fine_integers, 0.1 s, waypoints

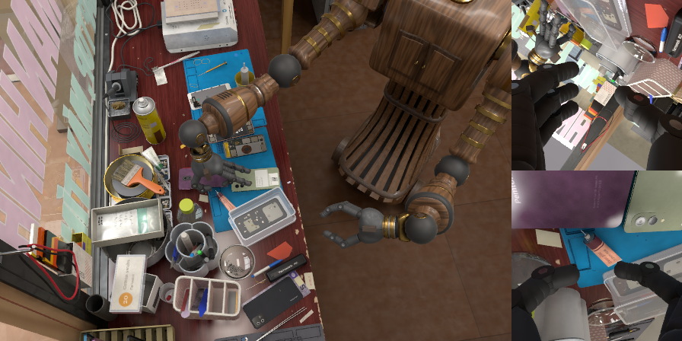R 759 -304 57, 7 31 -95, -75 64 15, 31, tips 0 -25 129, 23 103 129, 0 24 131, -23 97 134. L 698 42 164, 39 -85 -35, 69 53 -50, 36, tips 0 28 145, 23 -26 146, 0 -26 146, -23 -26 146. Camera 1149 166 1317, -36 -29 -89, -60 80 -2
75893,-30447,5705,-11957,26702,3795,3118,0,-2520,12900,2303,10272,12912,0,2368,13095,-2303,9747,13363,69779,4211,16394,5941,20206,-10930,3588,0,2752,14496,2303,-2605,14646,0,-2606,14646,-2303,-2607,14647

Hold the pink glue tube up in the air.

76159,-29071,3123,-11933,26708,3790,3153,0,-2533,12958,2303,10233,12878,0,2390,13042,-2303,10200,12919,69781,4209,16403,5928,20208,-10921,3604,0,2770,14505,2303,-2639,14654,0,-2639,14654,-2303,-2639,14654
